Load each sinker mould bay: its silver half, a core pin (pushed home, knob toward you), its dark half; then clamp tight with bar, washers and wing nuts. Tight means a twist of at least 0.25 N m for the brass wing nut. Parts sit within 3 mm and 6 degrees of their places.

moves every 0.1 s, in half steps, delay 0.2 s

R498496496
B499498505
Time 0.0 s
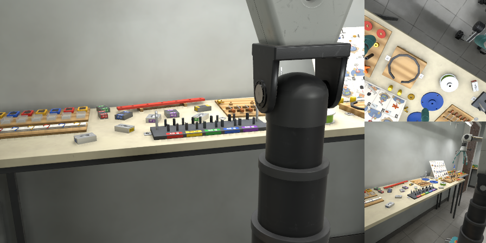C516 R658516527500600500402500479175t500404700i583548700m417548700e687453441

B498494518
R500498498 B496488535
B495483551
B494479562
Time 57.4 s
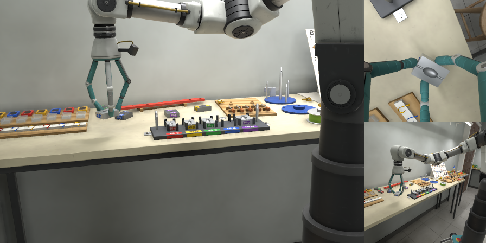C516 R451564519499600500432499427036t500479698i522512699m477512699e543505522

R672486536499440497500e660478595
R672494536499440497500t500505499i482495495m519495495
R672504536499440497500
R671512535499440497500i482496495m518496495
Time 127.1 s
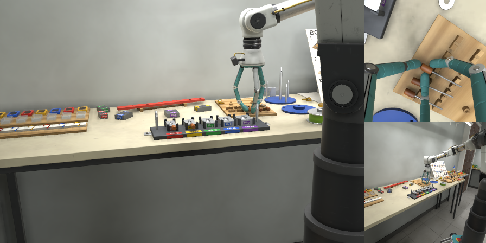C516 R554581570500600500487500599017t500485700i513508700m487507699e637478543

Rm504499501
Ri496498500m504500501
Ri495497499m504500501
Ri494497499m505500500
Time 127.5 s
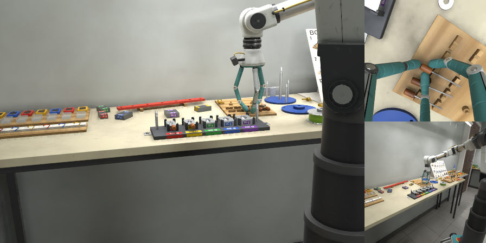C516 R554581570500600500487500599015t500485700i512506701m489506700e637478543

Ri493498498m506499499
Ri492498497m507498498
Ri491498497m508497497
hold
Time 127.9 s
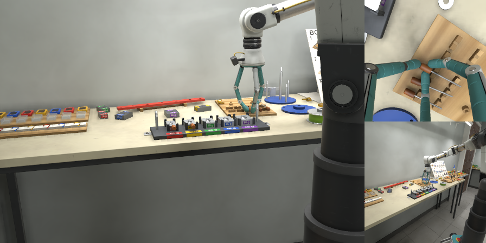C516 R554581570500600500487500599013t500485700i511505701m490506701e637478543

Ri491499498
hold
hold
R499470497i493500498
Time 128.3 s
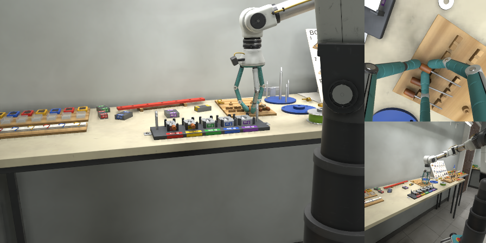C516 R554581570500600500487500599013t500484700i510505701m490505701e637478543

R497446491
R479428463
R458430425500498500500
R437444388
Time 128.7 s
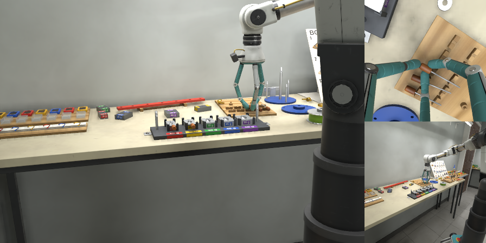C516 R553575569500600500488500599013t500484700i511506701m490505701e638476543

R421458365500496500500e458522513
R413472351500496500500e440536516
R409484346500496500500e427544517
R410494344500496500500
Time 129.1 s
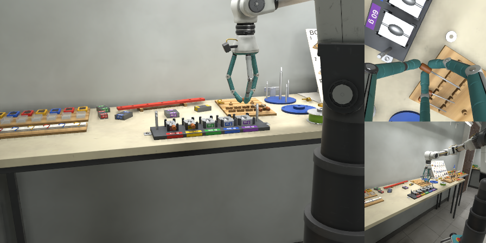C516 R543568551500600500486500599013t500484700i511506701m490505701e632479545

R410500344500496500500
R412508345
R417514353500496500500
R435530387
